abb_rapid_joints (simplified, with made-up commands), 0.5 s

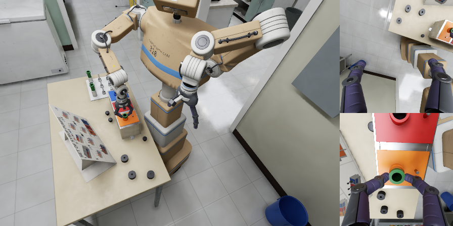R joints 84 -6 -119 81 -61 0 18, 335 -51 175, -2 -1 -100, -94 35 2, 26, tips 0 -21 145, 0 22 146. L joints -9 146 26 127 -54 46 -109, 287 333 517, 0 0 -100, 0 -100 0, 126, tips 0 75 146, 0 -74 147. Torso joints 666. Base. Camera 688 586 1093, -49 -39 -78, -71 70 10
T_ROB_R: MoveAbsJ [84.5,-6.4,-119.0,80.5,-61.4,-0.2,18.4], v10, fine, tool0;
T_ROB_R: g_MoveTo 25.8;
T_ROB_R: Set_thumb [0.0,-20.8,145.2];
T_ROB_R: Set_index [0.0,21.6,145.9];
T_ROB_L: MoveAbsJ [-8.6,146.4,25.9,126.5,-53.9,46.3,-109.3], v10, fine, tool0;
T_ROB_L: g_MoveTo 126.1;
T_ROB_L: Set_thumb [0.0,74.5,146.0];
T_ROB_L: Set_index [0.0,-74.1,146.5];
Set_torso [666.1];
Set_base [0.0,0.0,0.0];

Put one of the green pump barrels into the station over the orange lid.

T_ROB_R: MoveAbsJ [84.0,-7.0,-121.0,79.6,-59.3,0.0,18.4], v20, fine, tool0;
T_ROB_R: g_MoveTo 11.1;
T_ROB_R: Set_thumb [0.0,3.1,134.7];
T_ROB_R: Set_index [0.0,-14.1,128.0];
T_ROB_L: MoveAbsJ [-8.5,146.4,25.9,126.3,-54.0,46.5,-109.4], v10, fine, tool0;
Set_torso [665.0];
Set_base [0.0,-0.2,0.0];
